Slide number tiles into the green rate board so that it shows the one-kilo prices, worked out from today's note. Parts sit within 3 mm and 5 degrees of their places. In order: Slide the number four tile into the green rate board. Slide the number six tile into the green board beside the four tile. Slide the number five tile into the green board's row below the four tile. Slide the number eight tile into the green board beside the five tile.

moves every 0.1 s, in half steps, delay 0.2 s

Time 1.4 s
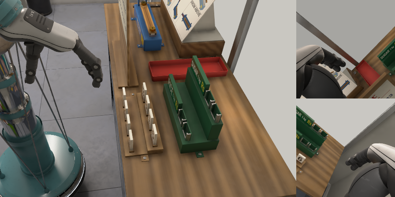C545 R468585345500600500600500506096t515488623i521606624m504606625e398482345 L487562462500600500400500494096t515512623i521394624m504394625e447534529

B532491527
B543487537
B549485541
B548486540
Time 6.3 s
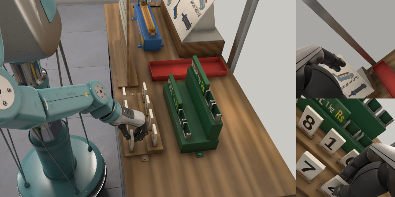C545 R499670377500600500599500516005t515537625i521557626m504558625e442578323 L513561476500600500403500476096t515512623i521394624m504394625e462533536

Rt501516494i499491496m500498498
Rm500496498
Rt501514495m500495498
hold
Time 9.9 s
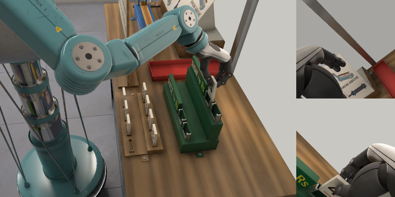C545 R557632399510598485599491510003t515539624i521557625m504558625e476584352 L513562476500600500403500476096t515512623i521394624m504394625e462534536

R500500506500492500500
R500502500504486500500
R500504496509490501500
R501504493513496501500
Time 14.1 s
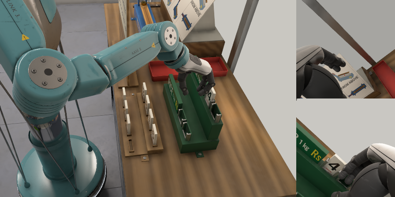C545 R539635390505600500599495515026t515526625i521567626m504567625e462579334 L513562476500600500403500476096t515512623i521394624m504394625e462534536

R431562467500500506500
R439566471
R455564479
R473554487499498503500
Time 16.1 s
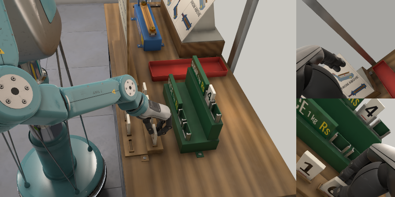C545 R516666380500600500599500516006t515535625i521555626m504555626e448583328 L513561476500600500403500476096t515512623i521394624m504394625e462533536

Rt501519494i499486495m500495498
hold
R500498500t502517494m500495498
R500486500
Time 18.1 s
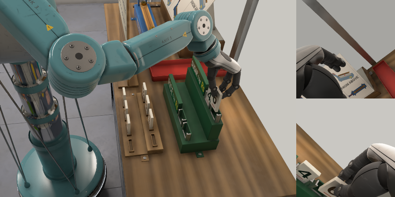C545 R559629385500599486600501509003t515537625i522554626m504556625e475579346 L513562476500600500403500476096t515512623i521394624m504394625e462533536

hold
R500502500499502498500
R499504498499510496500
R498508501500516494500
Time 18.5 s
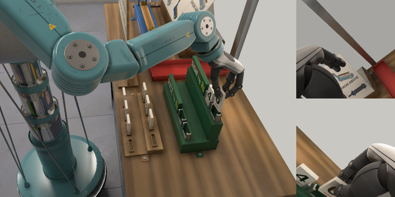C545 R560629386501599485600500509003t515537625i522554626m504556625e476579347 L513561476500600500403500476096t515512623i521394624m504394625e462534536

R498508501500512494500
R498510501
R503508501500502500500
R505504502
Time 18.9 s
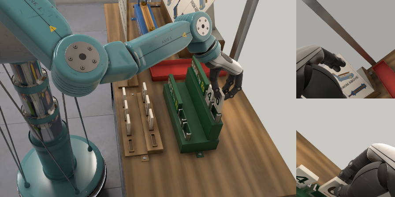C545 R560631385504599485600497501003t515537625i522554626m504556625e475581348 L513562476500600500403500476096t515512623i521394624m504394625e462534536

R503500507t503518494
R499500509500498500500
R500500504502492499500
R500502500504486500500
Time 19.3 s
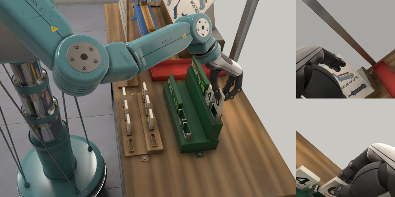C545 R560632386503599485600497500003t515537625i522554626m504556625e476582349 L513562476500600500403500476096t515512623i521394624m504394625e462534536

R500504496509490501500
R501506493512496502500
R503508490514498503500
R501508491514500503500
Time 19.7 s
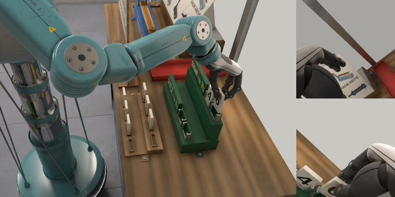C545 R560632387504599488600497507003t515537625i522554626m505556625e475581348 L513561476500600500403500476096t515512623i521394624m504394625e462534536

R499508492512500502500
R500510494509500501500
R500510496
R501510497
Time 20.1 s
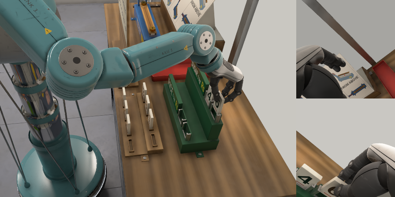C545 R560634385502600498600498507003t515537625i522554626m505556625e473581346 L513562476500600500403500476096t515512623i521394624m504394625e462534536

R500510500
R500512500
R500512500t504518494
R500510500
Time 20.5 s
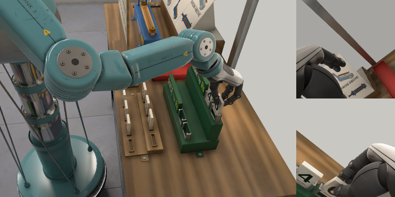C545 R560636385502600500600498507003t515537625i522554626m505556625e473582346 L513562476500600500403500476096t515512623i521394624m504394625e462534536

R500510500e502498499
R500510500
R500510500
R500510500
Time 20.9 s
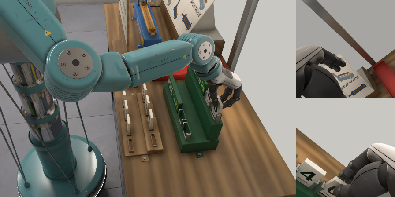C545 R560639385502600500600498507003t516537625i522554626m505556625e473582346 L513562476500600500403500476096t515512623i521394624m504394625e462534536

R500506500
hold
hold
Rt502510497i498493498m500497499
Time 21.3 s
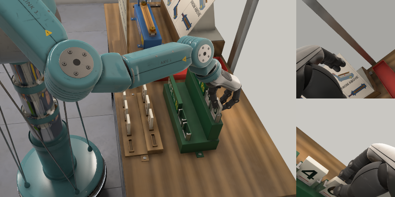C545 R560640385502600500600498507003t515537625i522554626m505556625e473582346 L513561476500600500403500476096t515512623i521394624m504394625e462534536

R500500500t500501500i500499500m500499500
Rt500499500i500501500m500501500
Rt500499500i501501500m500502500
Rt500498499i500502499m500502499
R500500500t500498500i500504500m500503500
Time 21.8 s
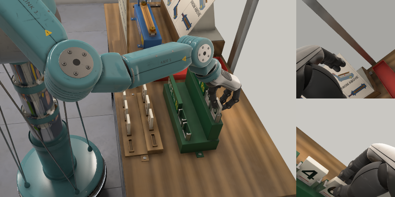C545 R560640385502600500600498507006t515535626i522555627m504557626e473582346 L513561476500600500403500476096t515512623i521394624m504394625e462534536

Rt500493499i500510499m500507500
Rt500491499i499513499m500511500
Ri499509499m500508500
Rt500496500i499504500m500504500
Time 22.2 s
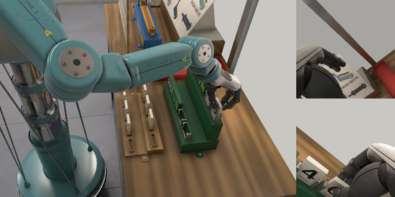C545 R560640385502600500600498507013t515532625i522560626m504561625e473582346 L513562476500600500403500476096t515512623i521394624m504394625e462534536

Rt500499500
R500486500t500501500i500499500m500499500
R500462500
R486448508
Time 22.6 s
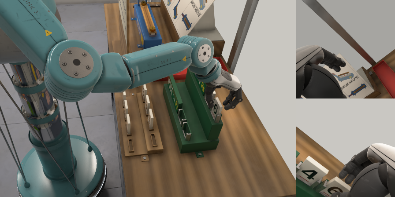C545 R560640385502600500600498507028t515525624i521568626m504568625e473582346 L513562476500600500403500476096t515512623i521394624m504394625e462534536

R458452523500498500500
R431472538501496502500
R415500547
R409522554501496502500
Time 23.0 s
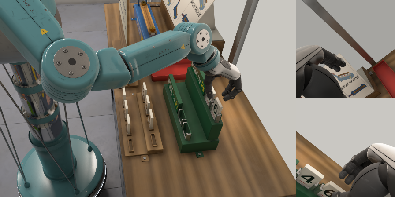C545 R556631387502600500600498507026t515526624i521567625m504567625e471580342 L513562476500600500403500476096t515512623i521394624m504394625e462534536

R408532554
R409538554501496502500
R409542554e475526503
R411544551499496503500
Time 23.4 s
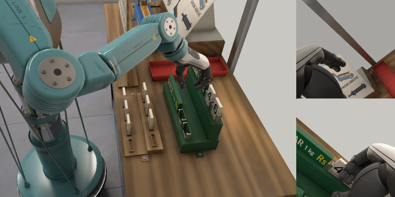C545 R538634397502600500599498510026t515526624i521567625m504567625e465583339 L513562476500600500403500476096t515512623i521394624m504394625e462534536

R411546551499496503500
R412548550501496502500
R414550549501496502500
R414552549
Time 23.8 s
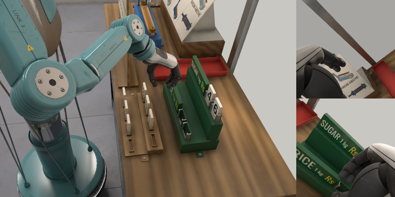C545 R518643409501600500599499513026t515526624i521567625m504567625e459590340 L513561476500600500403500476096t515512623i521394624m504394625e462534536

R416554549501496502500
R425554543
R441550535e474528526
R461536522
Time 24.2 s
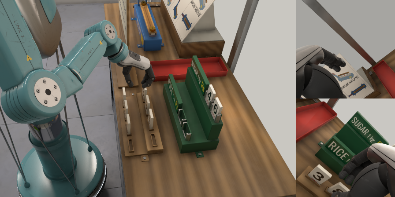C545 R500654419500600500599500515026t515526624i521567625m504567625e451599346 L513562476500600500403500476096t515512623i521394624m504394625e462534536

R484516509
hold
hold
R500522500t500505500i500495500m500495500
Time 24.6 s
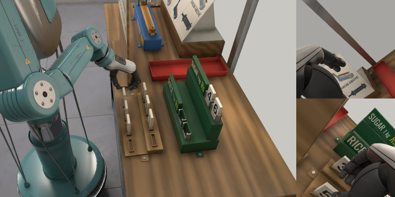C545 R491662424500600500599500516026t515526624i521567625m504567625e447603349 L513561476500600500403500476096t515512623i521394624m504394625e462533536

R500542500
R498540501i500495500m500495500
R500526500t500504500i500494500m500495500
R500514500t500504500i500494500m500495500
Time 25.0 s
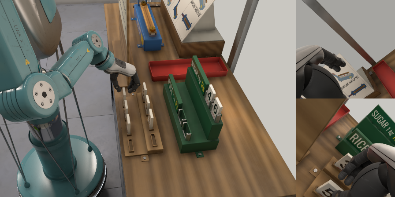C545 R491666424500600500599500516019t515530624i521564626m504564625e446604350 L513562476500600500403500476096t515512623i521394624m504394625e462533536

R500506500t500504500i500494500m500495500
Rt500504500i500494500m500495500
Rt500504500i500494500m500495500
Rt500499500i500499500m500494500
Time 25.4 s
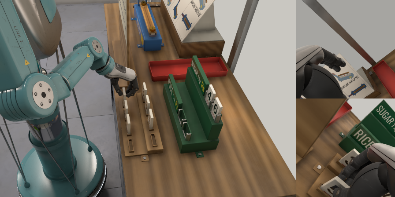C545 R491670424500600500599500516009t515534624i521557626m504558626e445605351 L513562476500600500403500476096t515512623i521394624m504394625e462533536

Rt500504499i499496499m500499499
Rt501510497i499494497m500499498
Rt501516495i499491496m500498498
Rt502516495i499490496m500496498
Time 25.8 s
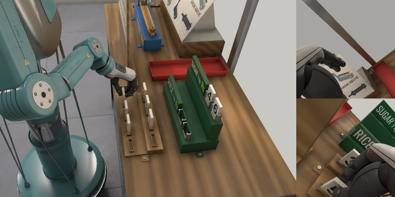C545 R491670424500600500599500516006t515534625i521554626m504554626e445605351 L513562476500600500403500476096t515512623i521394624m504394625e462533536

Rm500495498
R500498500
R500484500
R502466499
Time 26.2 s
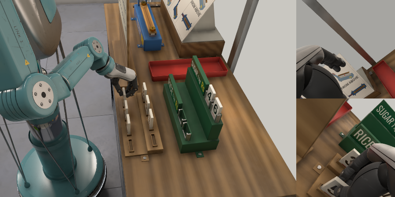C545 R491670424500600500599500516003t515536624i521554626m504555625e445605351 L513562476500600500403500476096t515512623i521394624m504394625e462533536

R507440497496500500500
R514420492493502499500e529484491
R530412484493504499500
R547418472494504500500
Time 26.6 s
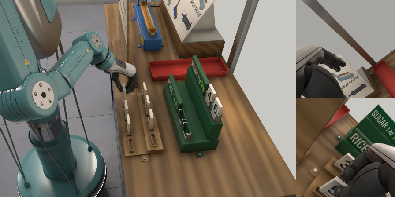C545 R491662424500600499599500516003t515536624i521554626m504555625e446604350 L513562476500600500403500476096t515512623i521394624m504394625e462533536

R563430464494504500500
R575444457493502499500
R585462453493502499500
R588476450494504500500
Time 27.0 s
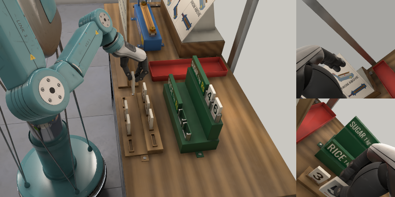C545 R501645418501600495599500513003t515536624i521554626m504555625e454598347 L513561476500600500403500476096t515512623i521394624m504394625e462534536

R589490449494504500500
R591500448493502499500
R589516447493502499500
R582528452493504499500e522486506
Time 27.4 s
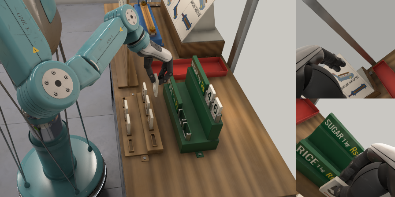C545 R519639408500599490599501511003t515536624i521554626m504555625e461592344 L513561476500600500403500476096t515512623i521394624m504394625e462534536

R563540464
R540542477
R517530489
hold
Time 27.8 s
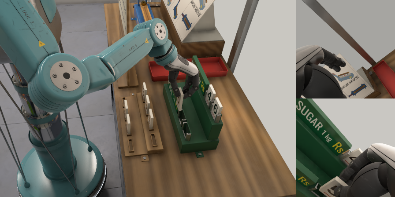C545 R536645398500599485600501509003t515536624i521554626m504555625e466589346 L513561476500600500403500476096t515512623i521394624m504394625e462533536

hold
hold
Rt501515495
R500504500503500497500
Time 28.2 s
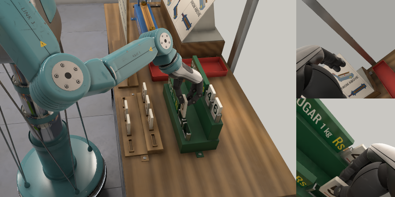C545 R539649396501599485600500509003t515536624i521554626m504555625e465590347 L513561476500600500403500476096t515512623i521394624m504394625e462533536

R498508501
R498510501504500499500
R500512500
R504508500
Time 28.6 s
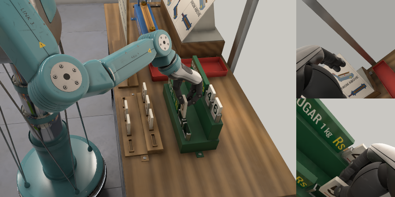C545 R539649396502599486600499509003t515536624i521554626m504555625e465590346 L513562476500600500403500476096t515512623i521394624m504394625e462533536

R505502502
R502500506
R499500509
R500502506500492500500
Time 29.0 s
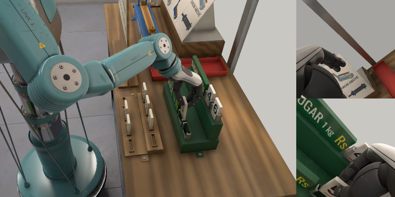C545 R539651397502599488600499509003t515536624i521554626m504555625e465591347 L513562476500600500403500476096t515512623i521394624m504394625e462533536

R501502502504486500500
R500504494509490501500
R499506492512496502500
R501508491514500503500
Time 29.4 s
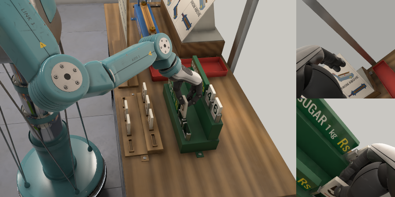C545 R539651398503599489599499514003t514536624i521554626m504555625e465591346 L513562476500600500403500476096t515512623i521394624m504394625e462533536

R503506490513500501500
R501508493512500502500
R500510494509500501500
R500510496
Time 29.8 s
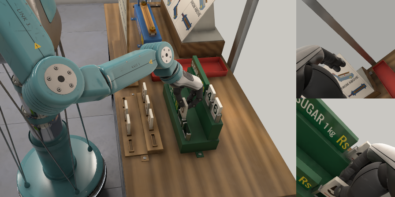C545 R539653396502600498599499515003t515536624i521554626m504555625e463589343 L513562476500600500403500476096t515512623i521394624m504394625e462533536

R499510498
R500510500
R500512500
R500512500
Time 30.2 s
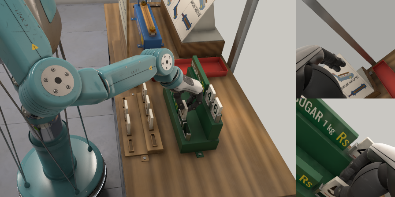C545 R539655395501600502599498515003t515536624i521554626m504555625e462590343 L513562476500600500403500476096t515512623i521394624m504394625e462533536

R498510501
R498510501
R500510500
R500510500
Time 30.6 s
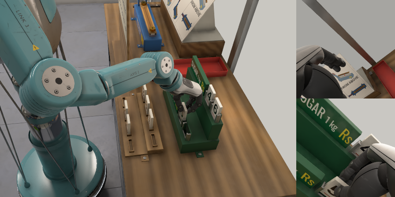C545 R539657395501600502599498515003t515536624i521554626m504555625e462590343 L513562476500600500403500476096t515512623i521394624m504394625e462533536

R500510500
hold
hold
Rt501512496i500492497m500496498
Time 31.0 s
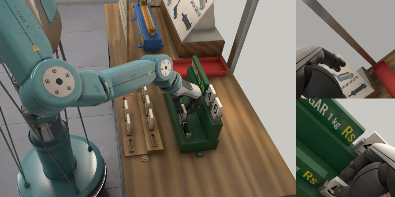C545 R539659396501600502599498515003t515536624i521554626m504555625e462591344 L513562476500600500403500476096t515512623i521394624m504394625e462533536

Rt500505499i500497499m500499500
R500500500t500499500i500501500m500501500
Rt500499500m500501500
Rt500498500i500502500m500502500
Rt500498500i500502500m500502500
Rt500495500i500506500m500506500
Rt501491500i500512500m500510500
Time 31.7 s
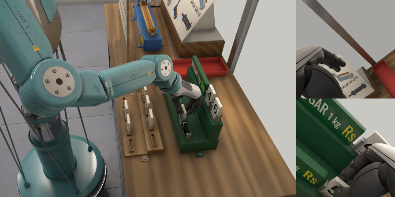C545 R539659396501600502599498515007t514534625i521556626m504557626e462591344 L513562476500600500403500476096t515512623i521394624m504394625e462533536

Rt501493500m500509500
hold
hold
R500474500t500501500i500499500
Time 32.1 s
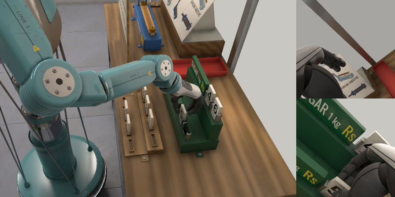C545 R539659396501600502599498515024t515527625i521566626m504566626e461591344 L513561476500600500403500476096t515512623i521394624m504394625e462533536

R496450501
R475450512
R447466530499500503500
R428484542e483504490
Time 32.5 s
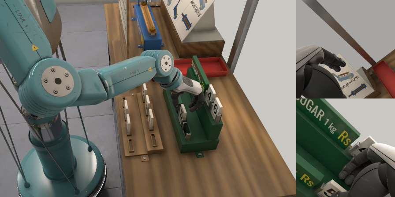C545 R539654396502600502599498515026t515526625i521567626m504568626e462590342 L513562476500600500403500476096t515512623i521394624m504394625e462533536

R420498547
R418514548498498501500
R421526545496498501500
R441536535
